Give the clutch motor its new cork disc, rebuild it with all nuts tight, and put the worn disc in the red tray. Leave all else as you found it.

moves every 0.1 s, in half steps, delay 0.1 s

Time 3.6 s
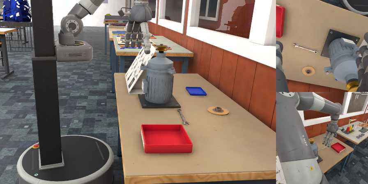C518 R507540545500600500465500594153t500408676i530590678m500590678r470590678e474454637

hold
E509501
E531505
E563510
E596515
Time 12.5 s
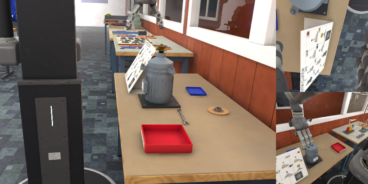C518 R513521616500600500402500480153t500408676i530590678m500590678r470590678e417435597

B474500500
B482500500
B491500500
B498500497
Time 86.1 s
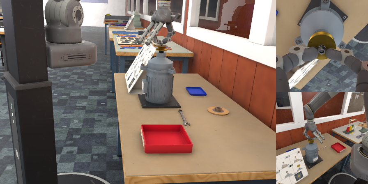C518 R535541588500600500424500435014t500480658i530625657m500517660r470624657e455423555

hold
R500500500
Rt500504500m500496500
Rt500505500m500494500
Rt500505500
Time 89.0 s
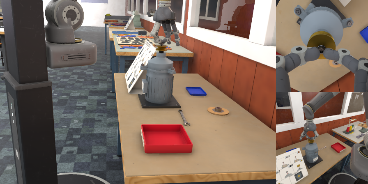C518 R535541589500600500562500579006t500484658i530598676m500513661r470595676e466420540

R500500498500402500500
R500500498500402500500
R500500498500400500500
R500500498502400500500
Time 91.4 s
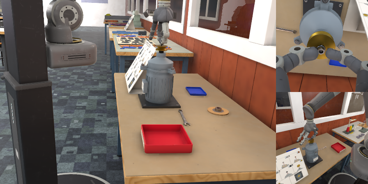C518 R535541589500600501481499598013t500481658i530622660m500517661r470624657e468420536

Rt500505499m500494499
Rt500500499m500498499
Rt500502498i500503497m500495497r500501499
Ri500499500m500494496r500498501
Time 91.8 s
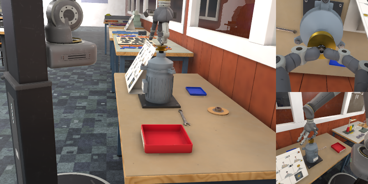C518 R535541589500600501481499598006t500484658i530620661m500513661r470622660e468420536

R500500500498482500500t500504497i500497502m500493496r500495504
R500500500498446500500t500505497i500496503r500494504
R500498500500422500500i500497502m500492496r500496503
R502498498502420500500t500506497i500498501m500491495r500497502
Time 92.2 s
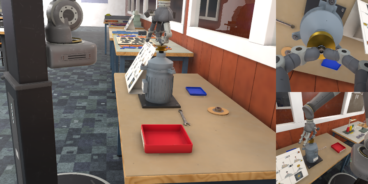C518 R534541589500600500455500589006t500484658i530612668m500513660r470612667e469420536

R500498498500426500500i500499501r500499501
R500498500500434500500
R500498500500446500500i500502499r500501500
R500496498500462500500
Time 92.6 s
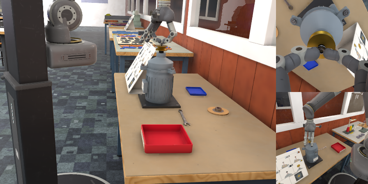C518 R534541589500600500415500553006t500484658i530608670m500513660r470609670e470420534

R500496500500476500500
Rr500497502
R500500500500498500500i500499500r500495503
hold
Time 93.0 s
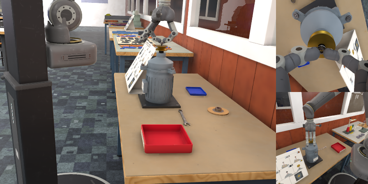C518 R534540589500600500408500539006t500484658i530608670m500513660r470608670e470420533

hold
R500494500t500505497i500495503m500492496r500498501
R500484500t500504498i500493504m500493497r500498501
R498476498m500494497
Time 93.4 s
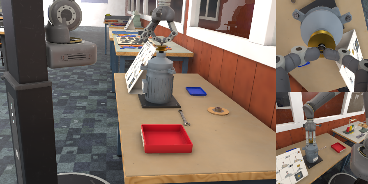C518 R535540589500600500408500539006t500484658i530606671m500513660r470603673e470420533

R493474493500502500500t500503498i500498501m500495498
R482490482i500501499m500496498r500501499
R473512471500502500500t500502498i500502498r500503498
R460534460500504500500i500504497r500504497
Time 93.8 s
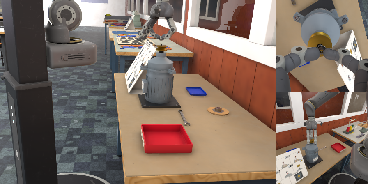C518 R532536586500600500408500540006t500484658i530601673m500513660r470602673e466418531

R452550451500506500500i500505497m500497498r500504497
R449562447500508500500t500502499i500506497r500504497
R447568447500508500500i500505497r500505497
R447570449500508502500i500504497m500497499
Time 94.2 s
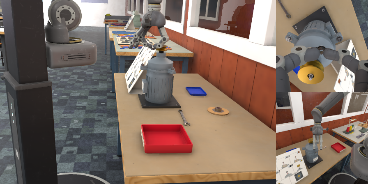C518 R521548575500600501410500545006t500484658i530607670m500513660r470607670e461416528

R448572451500510500500i500503498r500504498
R454578453500510500500i500503498
R460582458500508500500r500502499
R467588467500508500500r500501499
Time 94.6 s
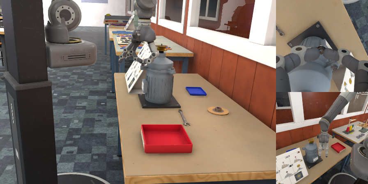C518 R510565564500600501414500551006t500484658i530611667m500512661r470611667e462416527

R472594473500508500500i500501499
R480598482500508500500
R487598489498508500500
R495600493498508500500
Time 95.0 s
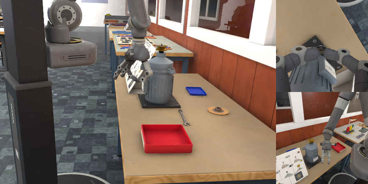C518 R505587559500600500417500556006t500484658i530612667m500512661r470612667e476423534

R498600498500508500500
R500594500502506498500
R500582500500506498500
R500564500
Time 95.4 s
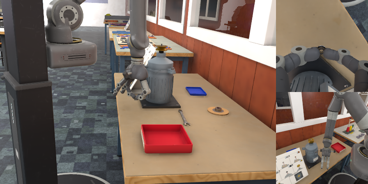C518 R504606559499600500420499560006t500484658i530612666m500512661r470612667e492439549

R500546500
R502528500
R500518500t500501499i500501500m500498499
Rt500501500i500501500m500499500
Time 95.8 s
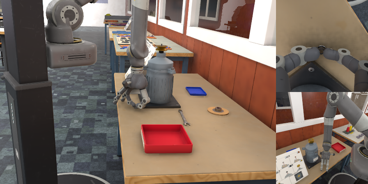C518 R504618559500600500421500562006t500484658i530612666m500512661r470612667e498449556

R500502500t500499500i500499500m500501500
Rt500498500i500499500m500502500
Rt500496500m500504500
Rt500495500m500505500
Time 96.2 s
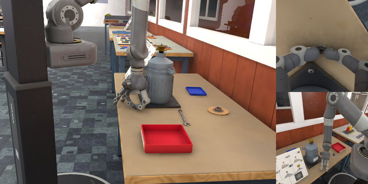C518 R504618559500600500421500562008t500483658i530612666m500513661r470613666e499450557

Rt500493500i500506496m500509500r500505496
Ri500508494r500509493
Ri500508494r500512491
Ri500507495r500508494
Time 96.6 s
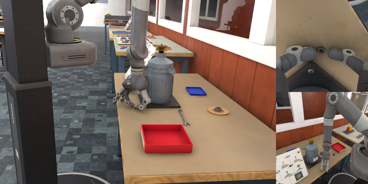C518 R504618559500600500421500562022t500476658i530617662m500522661r470618662e499450557

Ri500505496
Ri500504497
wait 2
R500476500
R500456500
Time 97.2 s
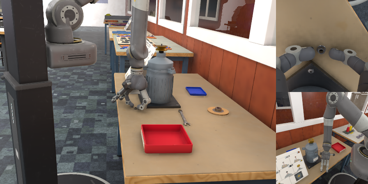C518 R504618559500600500421500562025t500475658i530625657m500523661r470624657e499450557

R498468498r500500499
hold
Rr500501499
hold
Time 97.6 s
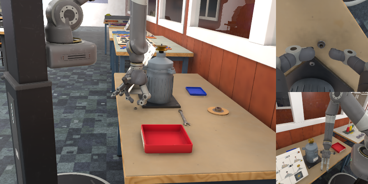C518 R504612558500600500421500562025t500475658i530625657m500523661r470623658e496445554

R500498500
Rt500493508i500495504m500507507r500495505
Rt500473518i500485511m500528517r500484512
Rt500448520i500473518m500546519r500473518
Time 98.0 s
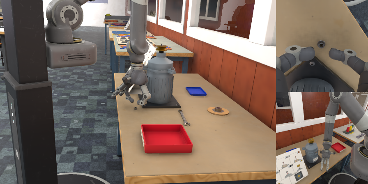C518 R504612559500600500421500562025t500475658i530625657m500523661r470625657e496445554

Rt500443512i500472517m500554511r500475516
Rt500458503i500479512r500479511
Rt500478497i500489505
Rt500489497i500495502m500511498
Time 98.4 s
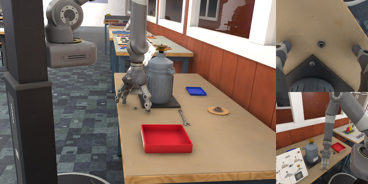C518 R504612559500600500421500562127t500424680i530598675m500574681r470600674e496445554

Rm500507498
R500498500t500500498i500495500m500499498r500495500
R500480500t500511499i500488500m500489499r500488500
R500460500i500489500m500489500r500489500
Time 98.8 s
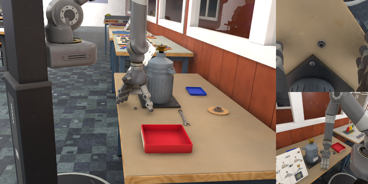C518 R504612559500600500421500562153t500409677i530590678m500589678r470590678e495445553

R500442500t500510499i500489500m500489500r500489500
R500430500t500508500i500489500m500489500r500489500
R500420500t500507500i500489500m500489500r500489500e443438448
R500416498t500506500i500490500m500489500r500489500e435440448
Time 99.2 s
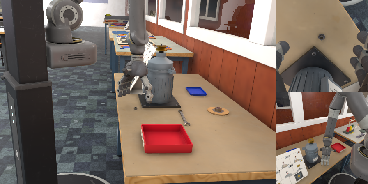C518 R504600559500600500421500562129t500422676i530575679m500574678r470575679e488434545

R502416502t500506500i500489500m500489500r500489500e433446445
R504416504t500507500i500489500m500489500r500489500e433452447
R509416509t500508500i500489500m500488500r500489500e434460456
R515416515t500509500i500489500m500490500r500489500e437468466
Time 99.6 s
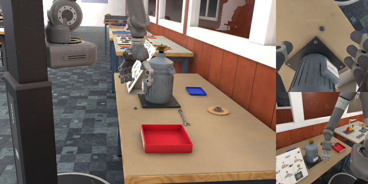C518 R505581559501600500421501562109t500429677i530561679m500560678r470561678e472422534

R522420522t500510500i500496500m500495500r500496500
R531426529t500510500i500496500m500497500r500496500
R539432536500502502500t500510499
R542438542t500500499i500499500r500499500
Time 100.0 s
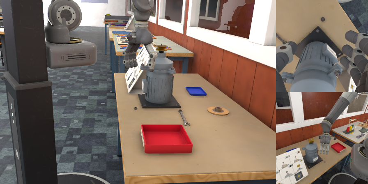C518 R509563563501600500421500562090t500438677i530553679m500552678r470553678e460416528

R548446547t500503500i500496500m500496500r500496500
R551450551t500504500i500499500m500499500r500499500
R553456553
R553458553m500501500
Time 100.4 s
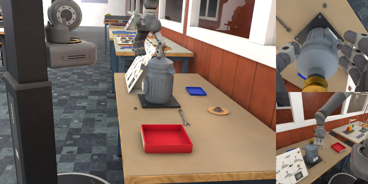C518 R518552572500600500422500562085t500442676i530551679m500550678r470550678e460416528

R549460551t500504500i500497500m500498500r500498500
R546464547t500502500i500500499m500501500r500501500
R539470538t500501500
R529478529r500501500
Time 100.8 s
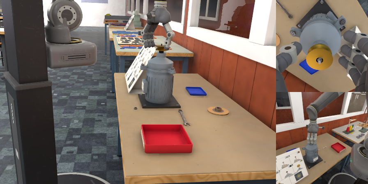C518 R531541585500600500422500562079t500447676i530549678m500549678r470550678e466419532

R517488516i500501500
hold
hold
hold
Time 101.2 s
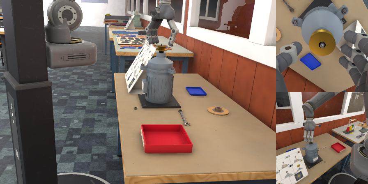C518 R535538589500600500422500562080t500447676i530550678m500550678r470550678e469420534

R500516500
R500530500
R500530500
R498520500
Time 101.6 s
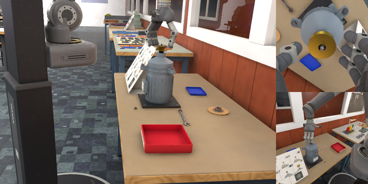C518 R535541589500600500422500562080t500447676i530550678m500550678r470550678e470421535

R498512500
hold
hold
Rt500504500i500496500m500496500r500496500
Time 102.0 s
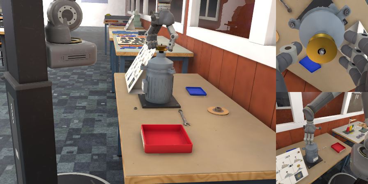C518 R535545589500600500422500562080t500447676i530550678m500550678r470550678e472422535

Rt500512500i500488500m500488500r500488500
Ri500488500
Rt500512500i500488500m500488500r500488500
Rt500512500i500488500m500488500r500487500
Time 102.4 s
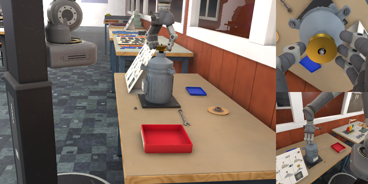C518 R535545589500600500422500562061t500456676i530540678m500540678r470540678e472421535

Rt500512500i500488500m500488500r500487500
Rt500503499i500500499m500499499r500499499
Rt500506498i500501500m500497499r500501499
Rt500511496i500500499m500493497r500500498
